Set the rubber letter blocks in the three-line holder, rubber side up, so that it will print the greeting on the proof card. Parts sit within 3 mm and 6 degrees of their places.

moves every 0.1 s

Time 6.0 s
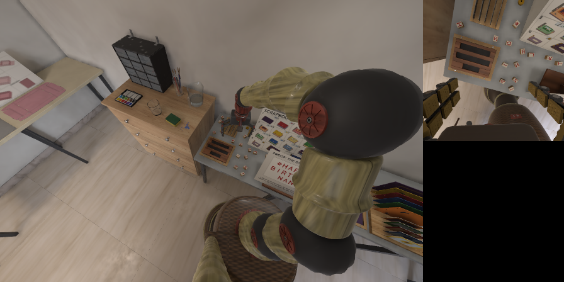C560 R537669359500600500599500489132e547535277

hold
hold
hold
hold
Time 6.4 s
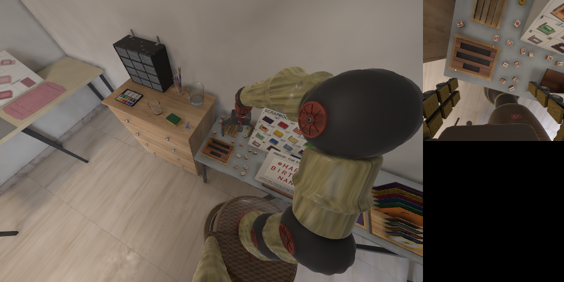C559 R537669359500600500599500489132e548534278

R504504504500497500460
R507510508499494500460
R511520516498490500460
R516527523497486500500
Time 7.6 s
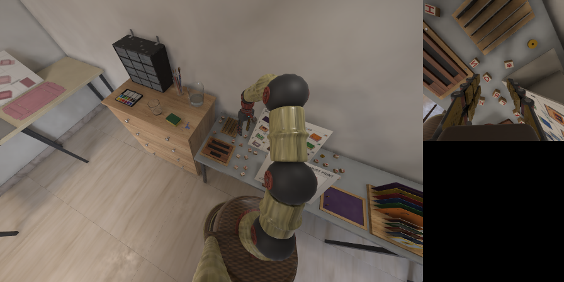C560 R560708393508599485585501552051e554567323

R528538525499486498500
R523536518500489498500
R514529508501494499500
R507520501
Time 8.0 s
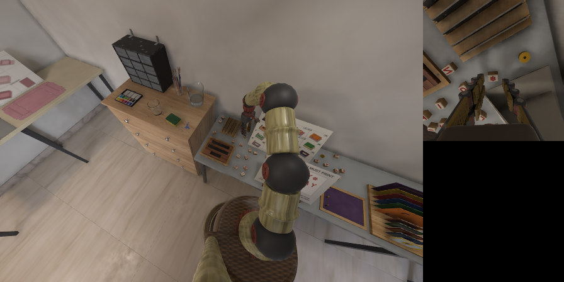C560 R568723399511598484578502562038e557582333

R502508498502499499500
R501501498
hold
hold
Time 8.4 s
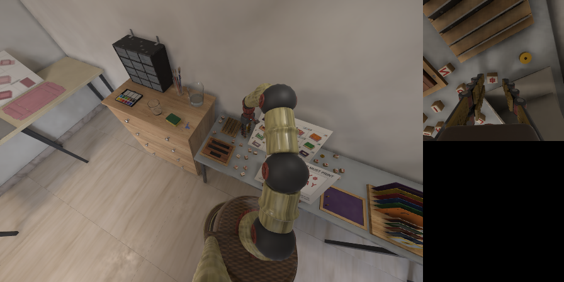C560 R569724400512598485578500563038e557583334

hold
hold
R501497499
R501496498
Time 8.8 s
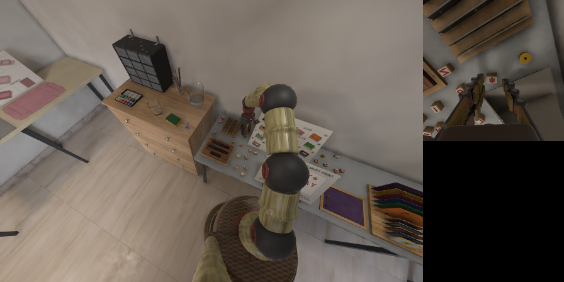C560 R569724400512598485578500563038e557583333

hold
hold
hold
R500501498
R498504498
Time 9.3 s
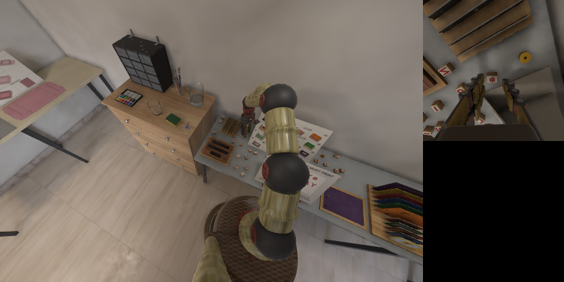C560 R569724399512598485578500563038e557583333

R499507497
R501508497
R502508497
R502507498
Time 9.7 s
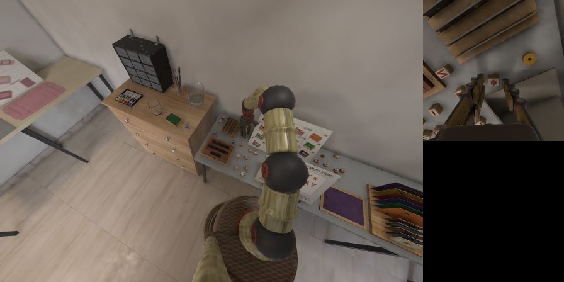C560 R568728399512598485578500563038e557585334

R501504499
R501502499500500500483
hold
R501499498
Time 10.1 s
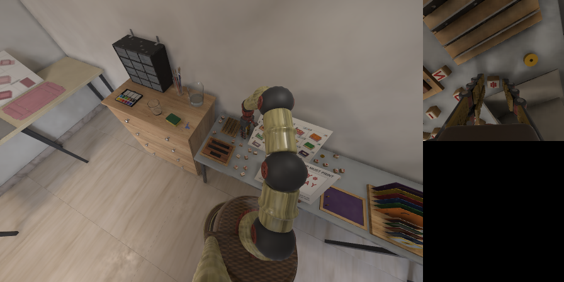C560 R569730398512598485578500563038e557586335

hold
hold
hold
hold
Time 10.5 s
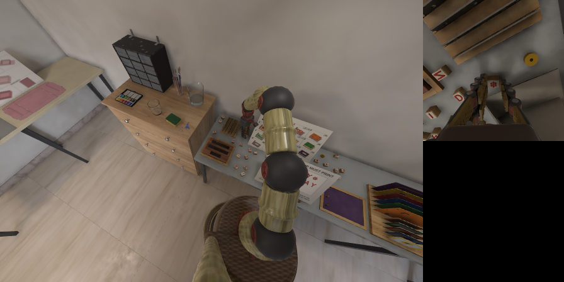C560 R569730398512598485578500563026e557586335

hold
R500497499
R500491500
R498484500
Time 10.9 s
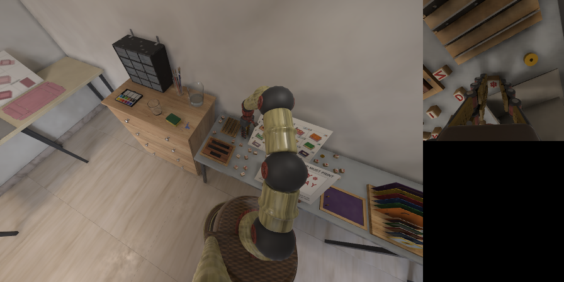C560 R568729398512598485578500563025e557585335

R493478496500498501500
R486476489500495501500
R475478479500491500500
R464481472500487500500
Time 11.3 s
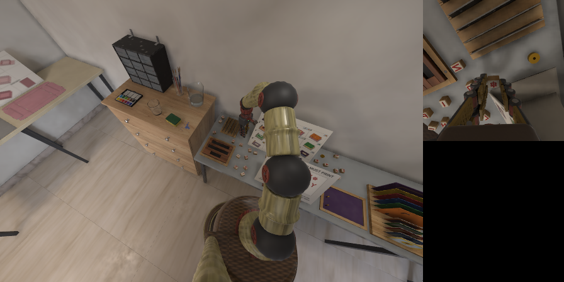C560 R562720394513598487573500568025e553577329

R457484467499484500500
R454487465499484500500
R455490466499484500500
R459493467499485501500
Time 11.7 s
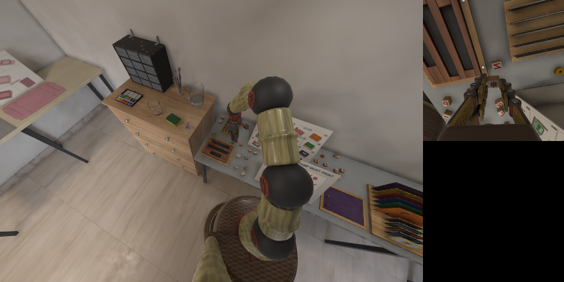C560 R544715381517598490555499583025e542567320

R467500474499488501500
R477508481499491501500
R488513490
R496513496
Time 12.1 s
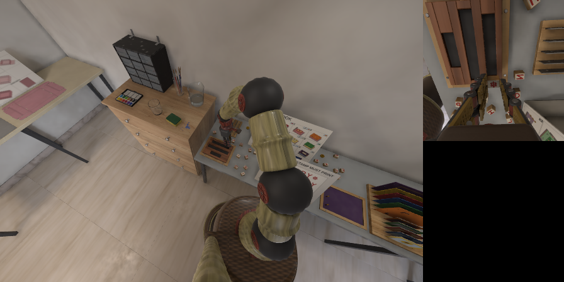C559 R533718373518598491543500590025e536566318

R500508498500500501500
hold
hold
hold
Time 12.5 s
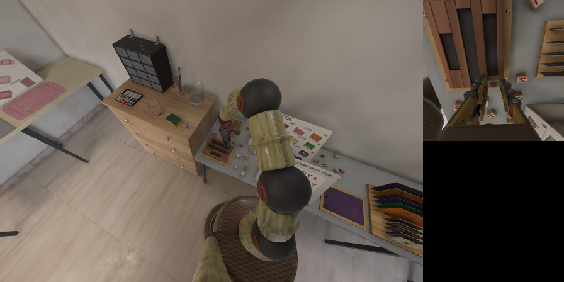C560 R533720372517598491543501590025e535567318

hold
R500499498
R500500497501500499500
R500502497
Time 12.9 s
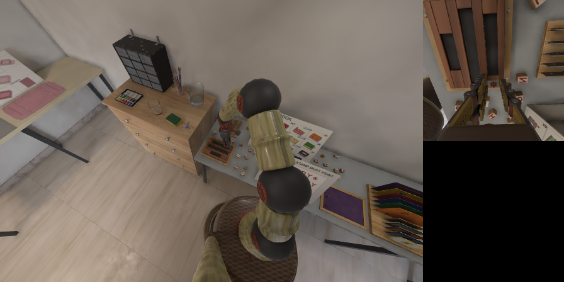C560 R532720372517598492543500590025e535567318

R500504498
R500504499
R501504500
R501504499
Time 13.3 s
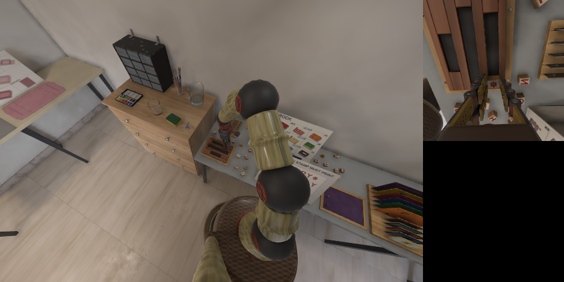C560 R532723372518598492543500590025e534569319

R501504499
R501504499
R501504499
R502504498
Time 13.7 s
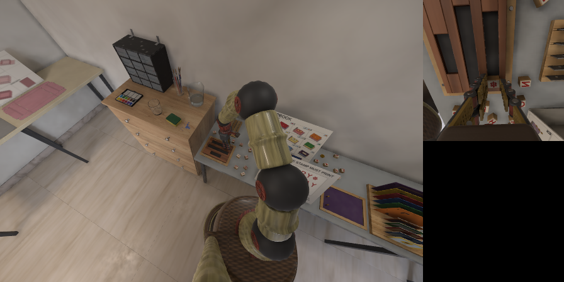C560 R532725372518598492543500590025e534570320

R502504498
R501503498
hold
hold
